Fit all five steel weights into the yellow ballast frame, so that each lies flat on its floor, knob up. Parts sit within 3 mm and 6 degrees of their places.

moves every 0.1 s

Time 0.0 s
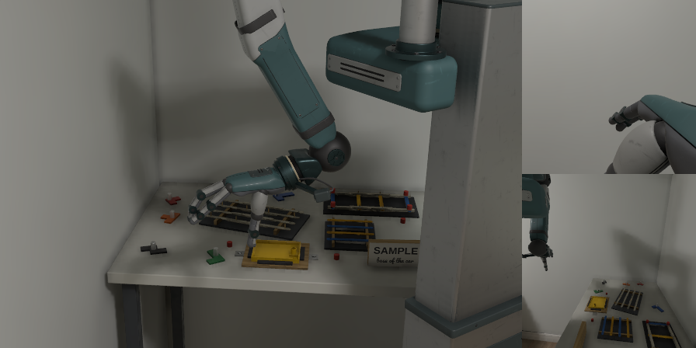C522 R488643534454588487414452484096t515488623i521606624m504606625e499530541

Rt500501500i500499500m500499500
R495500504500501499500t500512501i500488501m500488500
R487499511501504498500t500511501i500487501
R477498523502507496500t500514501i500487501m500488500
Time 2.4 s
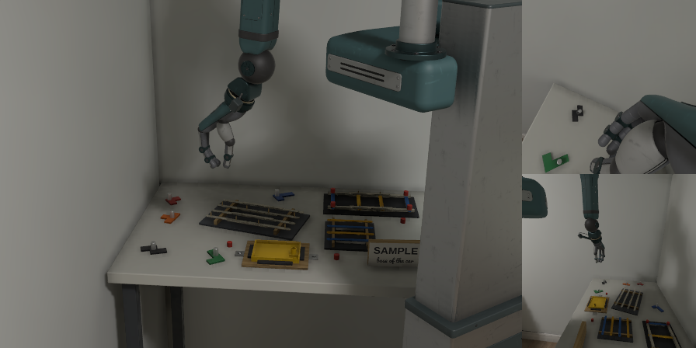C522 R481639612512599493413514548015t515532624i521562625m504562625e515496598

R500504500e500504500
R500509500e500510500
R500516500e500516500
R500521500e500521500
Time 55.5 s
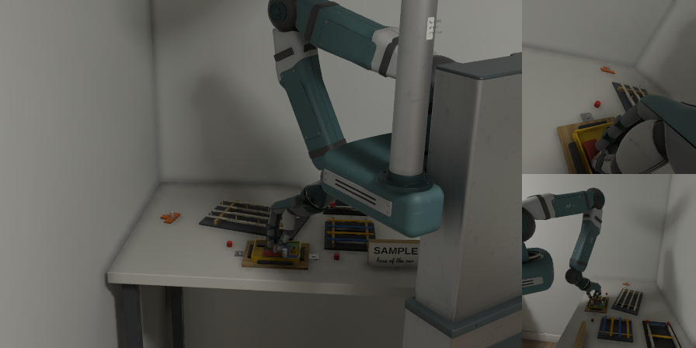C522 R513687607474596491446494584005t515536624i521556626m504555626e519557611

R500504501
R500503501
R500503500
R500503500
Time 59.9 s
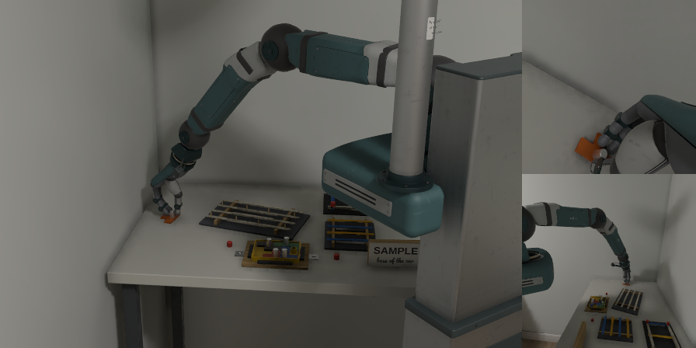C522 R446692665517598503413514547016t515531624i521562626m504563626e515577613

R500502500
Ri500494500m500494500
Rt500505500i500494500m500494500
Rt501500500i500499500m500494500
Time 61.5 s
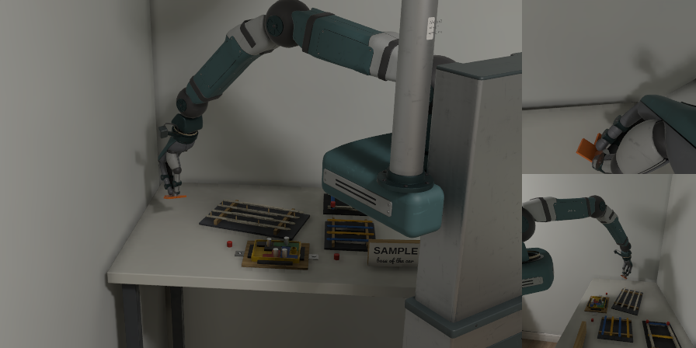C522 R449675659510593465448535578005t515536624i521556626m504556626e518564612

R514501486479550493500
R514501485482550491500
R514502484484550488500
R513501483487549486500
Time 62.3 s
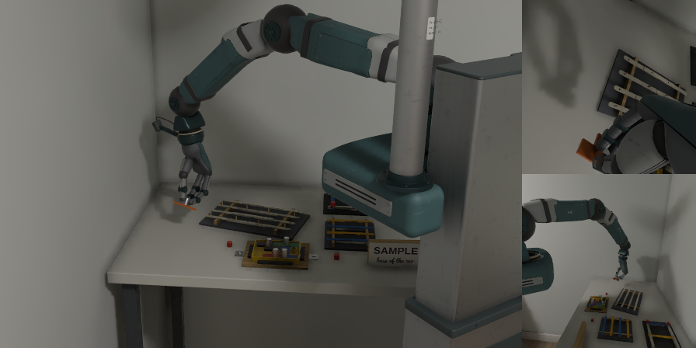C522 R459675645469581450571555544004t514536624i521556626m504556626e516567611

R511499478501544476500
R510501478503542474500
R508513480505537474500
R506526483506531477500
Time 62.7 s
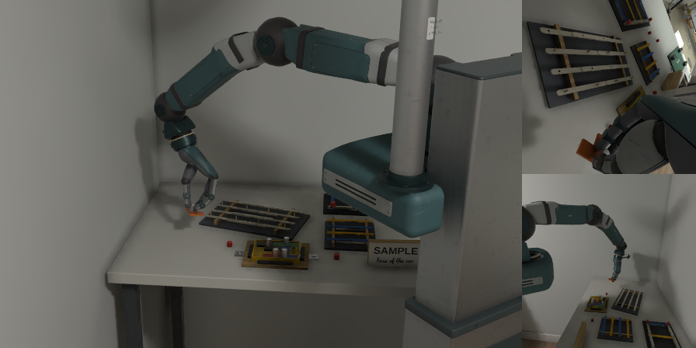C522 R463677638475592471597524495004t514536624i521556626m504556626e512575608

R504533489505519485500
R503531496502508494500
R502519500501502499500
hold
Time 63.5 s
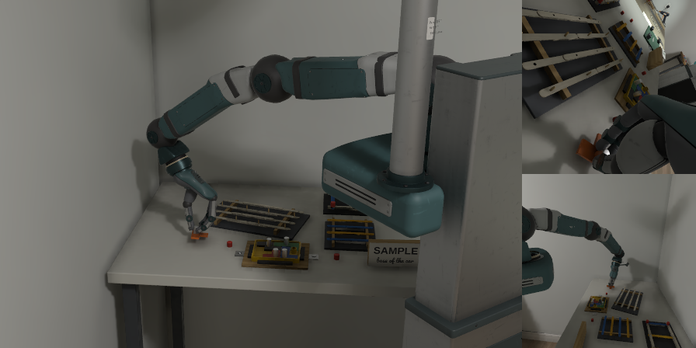C522 R465689635484596479597512479004t514536624i521556626m504556626e511592606

R499508499502504497500
R499511498502504497500
R499510498t501504499i500497499
Rt500501500i500499500m500499500
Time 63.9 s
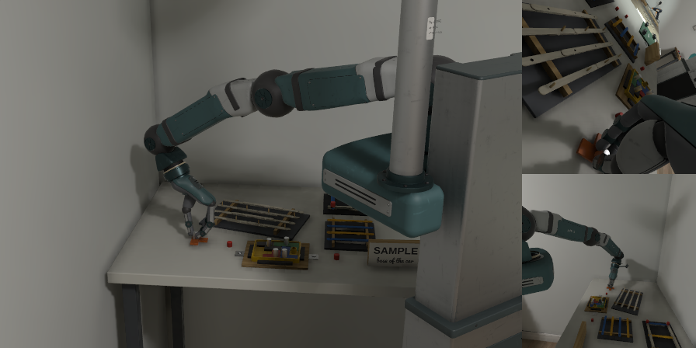C522 R465693634486597482596509474005t514536624i521555626m504556626e511600605

Rt500499500i500501500m500501500
R501499500t500497500i500504500m500503500
R501497501t500495500i500506500m500506500
R501488501499497503500t501494500i500509500m500508500
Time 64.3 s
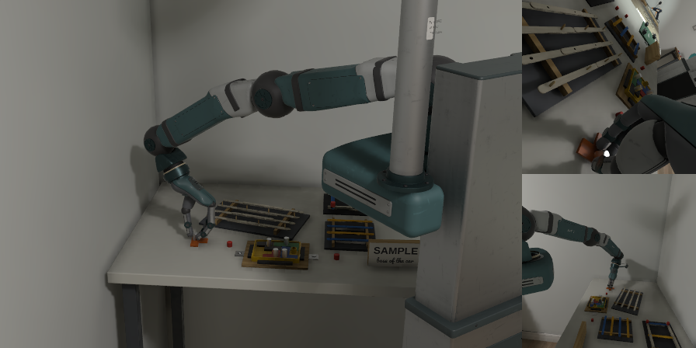C522 R465693634486597482596509474011t514533624i521559626m504559626e511599605

R501480501498492507500t501497500i500505500m500505500
R502481500496480516500
R504489500494468524500
R505495500495460528500
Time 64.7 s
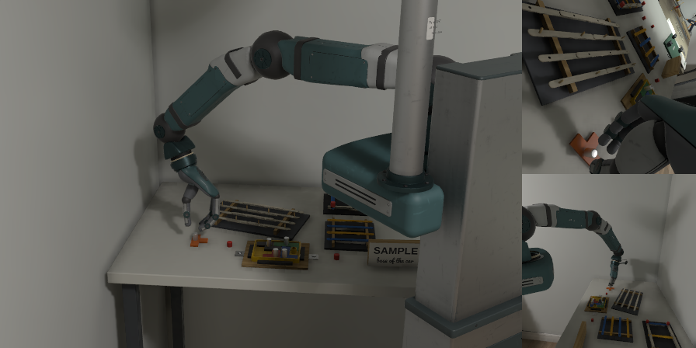C522 R465686634473592471596528499019t515530624i521564626m504564626e511576607

R505498500498456528500
R503500500502453526500
R502500499506451524500
R501500498509450522500
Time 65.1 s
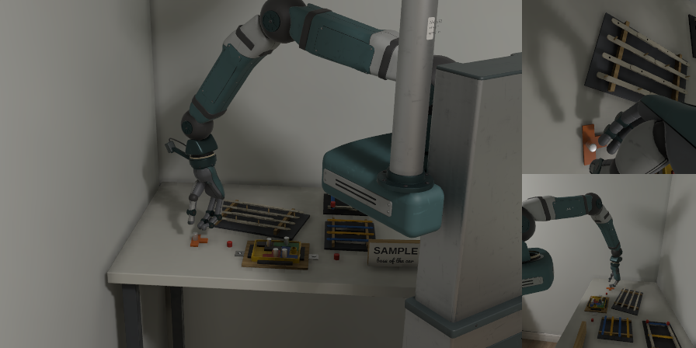C522 R466685634466580451562558553019t515530624i521564626m504564626e516559607

R501499498512449519500
R500499498516449516500
R500499497519449514500
R500498495523449512500
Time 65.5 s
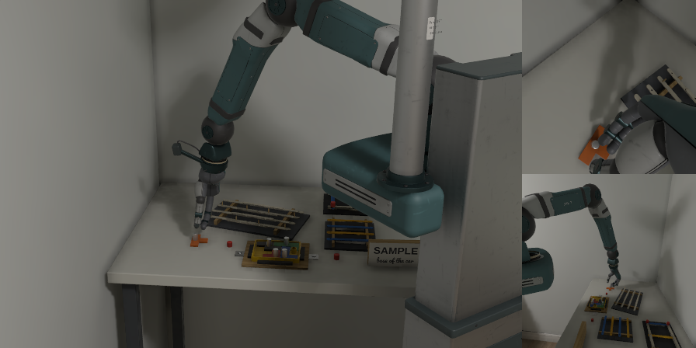C522 R467685632484585449495551586019t515530624i521564626m504564626e518552606

R501498494526450510500
R501499493529451507500
R502500492530454505500
R501499493527462503500
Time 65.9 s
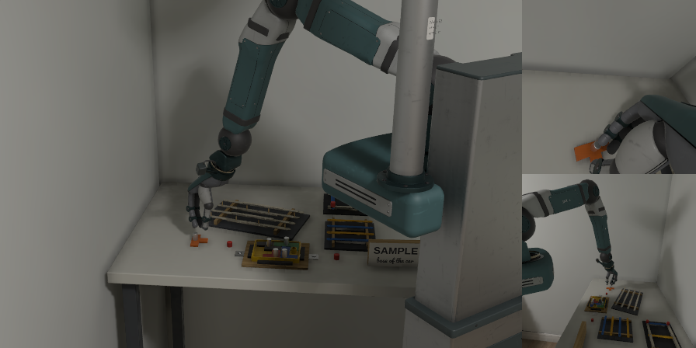C522 R468685631499598480433514573019t515530624i521564626m504564626e518549604

R501499495521473502500
R500500497512485501500
hold
hold
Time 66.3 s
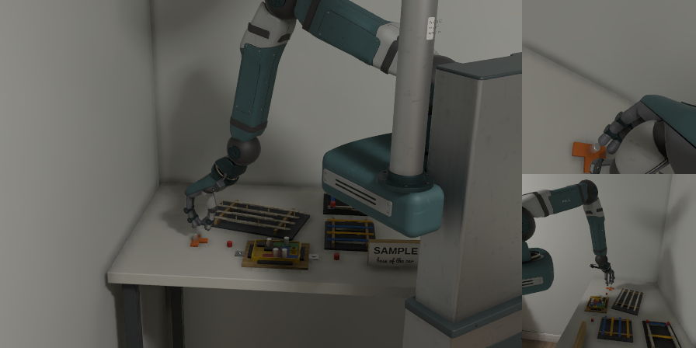C522 R468685630500600500416500555019t515530624i521564626m504564626e517549603

hold
R494505504497505502500t500501500i500499500m500499500
R489510507495509504500
R490515507495508504500
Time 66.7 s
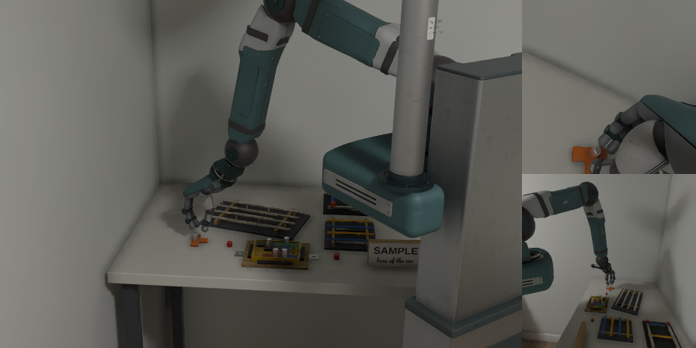C522 R466687632498600497420500560018t515530624i521563626m504563626e517551603

R494516504497505502500t500501500
R497512502498503501500
R499507501
hold
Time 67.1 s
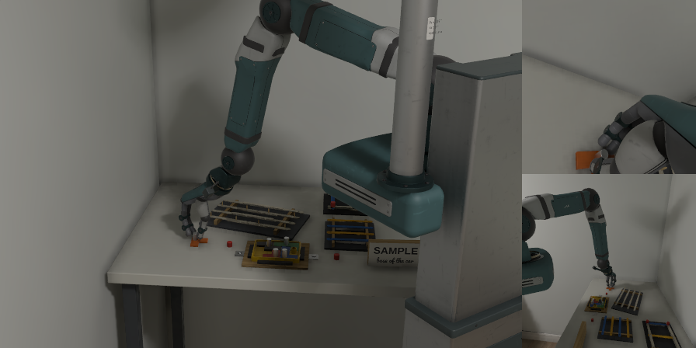C522 R464692633495600494423501564016t515531624i521563626m504563626e515556605

hold
hold
Rt500505500i500494500m500494500
hold
Ri500494499m500494499
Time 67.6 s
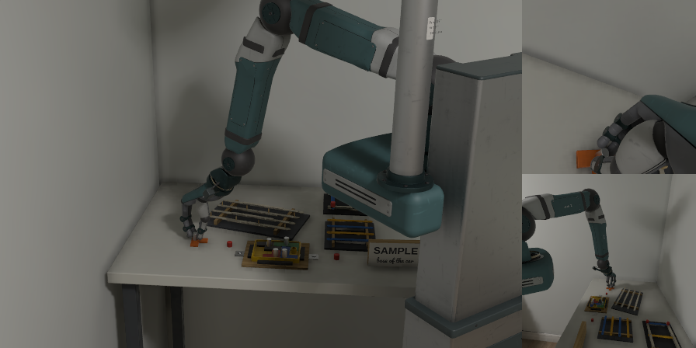C522 R464692633495600494423500564009t515535624i521559626m504559626e515557605

Rt500504500i500493499m500494499
Rt500501500i500494500m500494500
Rt500502499i500499499m500499499
R500500500t500506498i499499499m500500499
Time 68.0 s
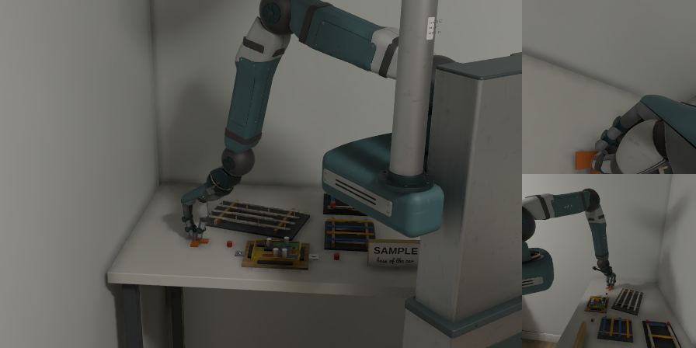C522 R464692633495600494423500564005t515534625i522554626m504554626e515557605

hold
R500495500t500507498i499497499m500498499
R500486500i500496499m500497499
R505475497
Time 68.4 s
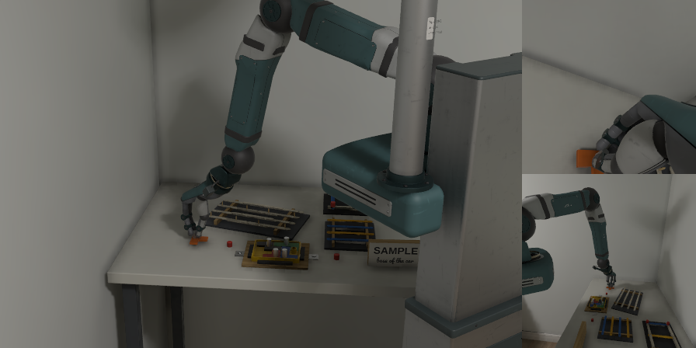C522 R464690633495600494423500564004t515537624i521556625m504556625e516555604

R515466492
R528467486500501500500
R541479479
R548492475500502500500
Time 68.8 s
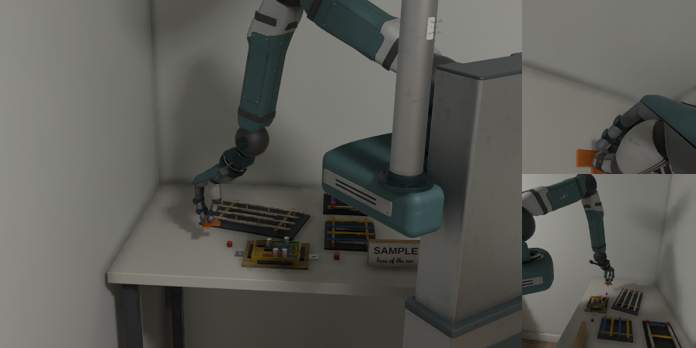C522 R475678627495600494424500565004t515537624i521555625m504556626e521541601

R550498473500502500500
R550501474499503500500
R550503474
R542507479500502499500
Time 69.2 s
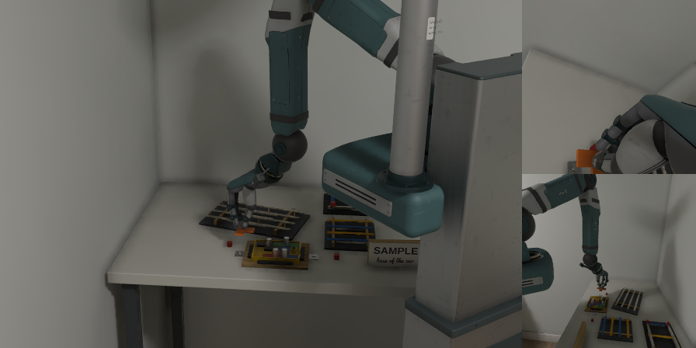C522 R495678617494600494426500567004t515537624i521555625m504556626e524538602

R528511486
R514513492499501500500
R505510497
R502506499
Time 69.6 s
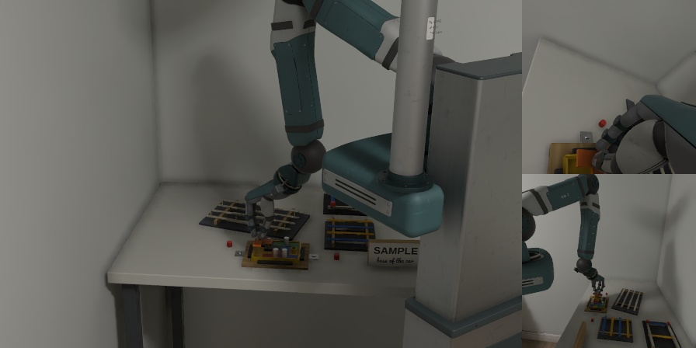C522 R503683613494600494427500568004t515537624i521555625m504556626e522543604

hold
R500501501500500500500
hold
R500500500
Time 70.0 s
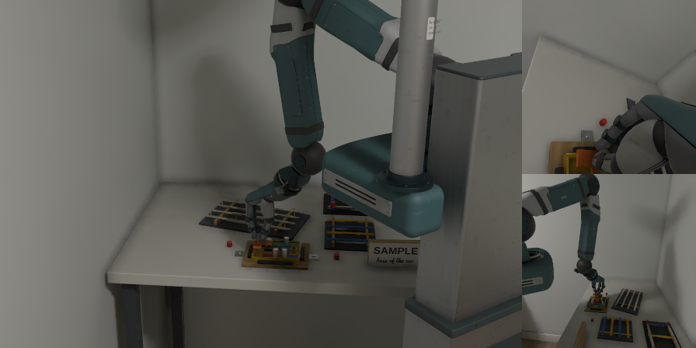C522 R503683613494600494427500569004t515537624i521555625m504556626e522543605

R500502499501498500500
R499506499504495499500
R499510499505493499500
R499511500505494499500
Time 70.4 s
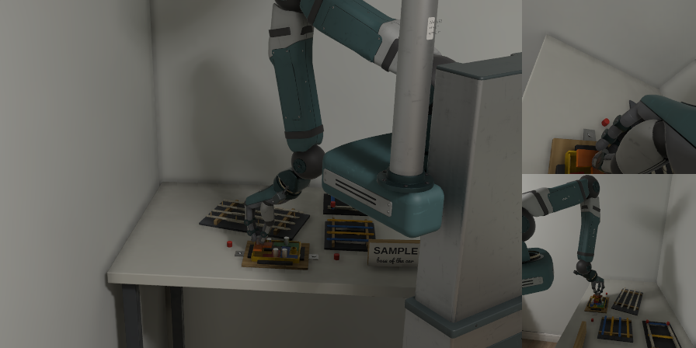C522 R503686613495600498423498564004t515537624i521555625m504556626e521546605

R500509499
R500506499501498500500
R500504500
hold
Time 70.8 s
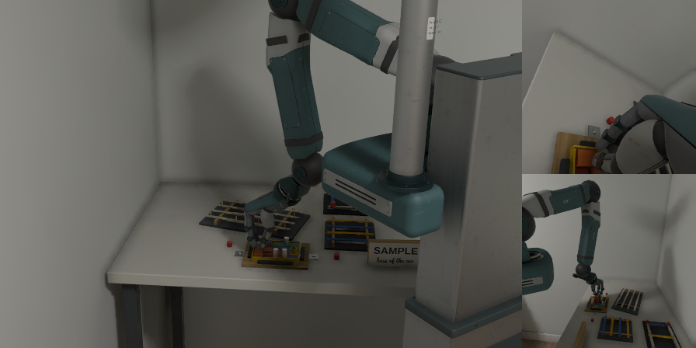C522 R503689613496600500421497561004t515537624i521555625m504556626e519550606

R500502501
R500503500
R500503500
R500502500500500500500
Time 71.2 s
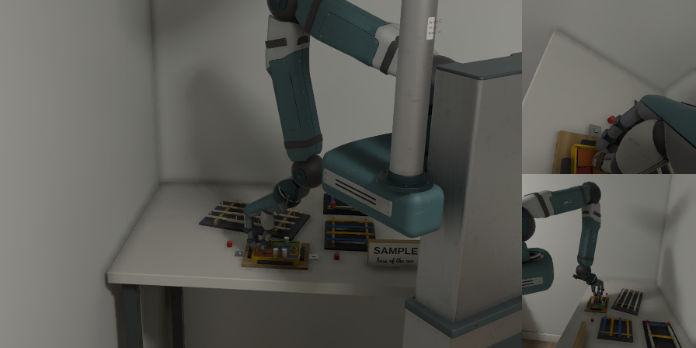C522 R502690613496600500421497561004t515537624i521555625m504556626e519551606

R501501500
R501501500
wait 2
Rt500502499i500498499m500498499
R500500500t500499500i499500500m500499500
R500499500t500498500i500502500m500502500
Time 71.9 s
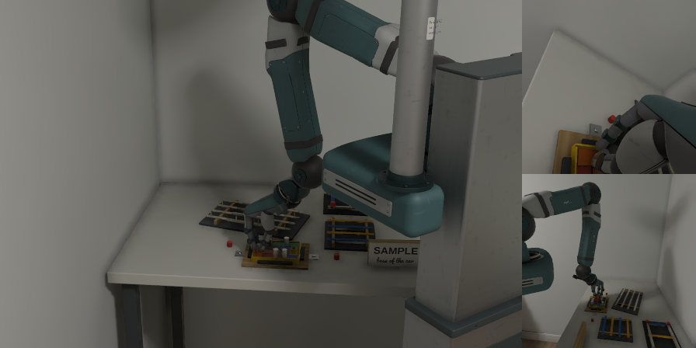C522 R503690613496600500421497561005t515536624i521555625m503556626e519551606

R500496500t500496500i500505500m500505500
R500489500t500495500i500507500m500508500
R500480500t500498500i500503500m500503500
R500469500t500488500i500512500m500512500
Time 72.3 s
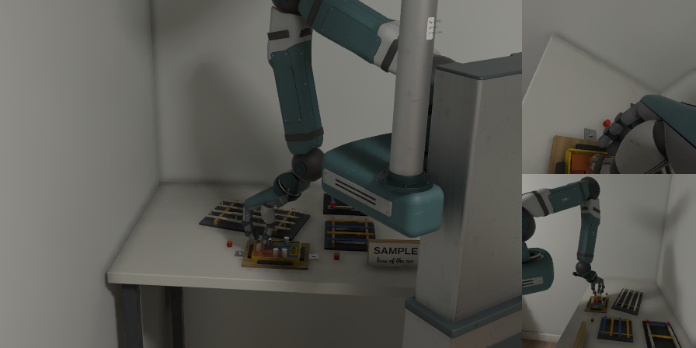C522 R503684613496600500421497561015t515532624i521561625m503562626e520547605

R500461500500499499500t500482500i500518500m501515499
R500457500500498498500t500484500m501515500
R500458500500498497500m500510500
R500464500500498497500
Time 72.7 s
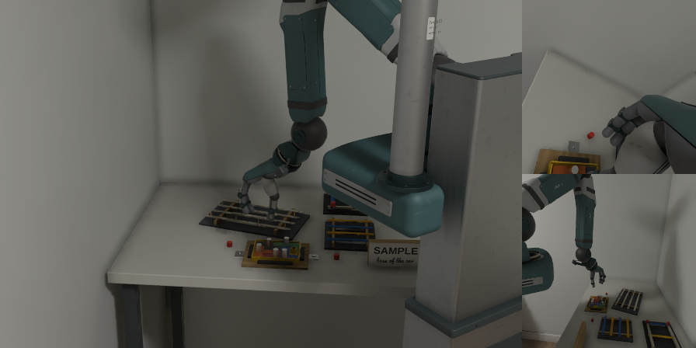C522 R503667613498600500420499560048t515515624i521579625m504578625e530529598

R499473500m500502500
R500485500
R499495500500500499500
R500500500
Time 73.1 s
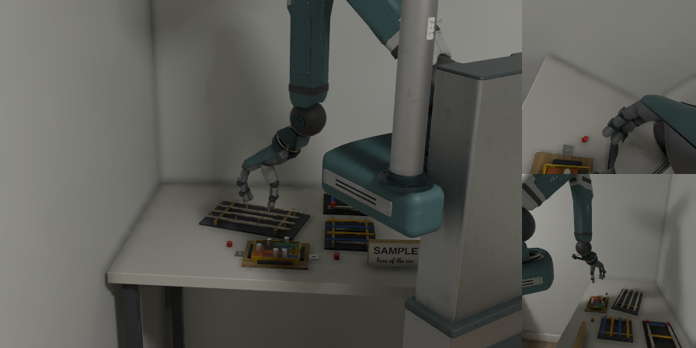C522 R503662613500600500419500559050t515514624i521579625m504579625e535522594

hold
R500500500500500500500
hold
hold
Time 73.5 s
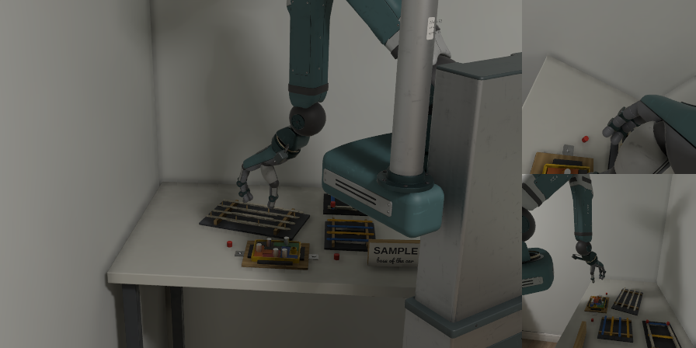C522 R503662613500600500419500558050t515514624i521579625m504579625e535522594

hold
hold
hold
hold
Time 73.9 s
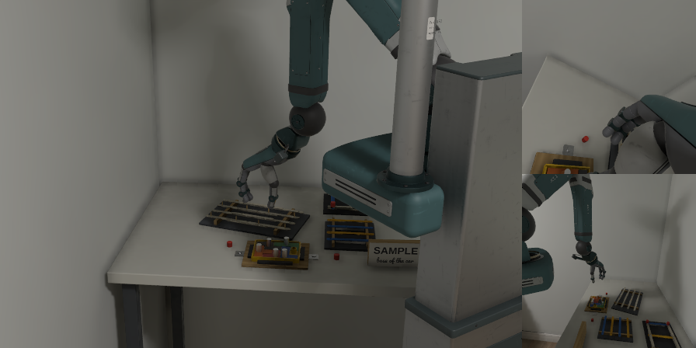C522 R503662613500600500419500559050t515514624i521579625m504579625e535522594

done
